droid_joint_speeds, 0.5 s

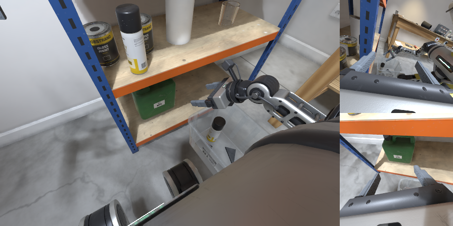R joints -33 41 20 128 -126 48 -14, 381 -328 466, 72 25 -64, 37 -93 5, 92. L joints 51 29 -15 95 -59 89 -35, 427 92 787, -20 -97 -15, -97 17 14, 110. Torso joints 16. Camera 104 -35 880, 51 -28 -81, -49 -87 0

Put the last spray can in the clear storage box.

[0.98, 0.38, -0.44, 0.14, 0.06, 0.64, 0.62, 0.16, 0.00, 0.00, 0.00, 0.00, 0.00, 0.00, 0.00, 0.00, 0.000]
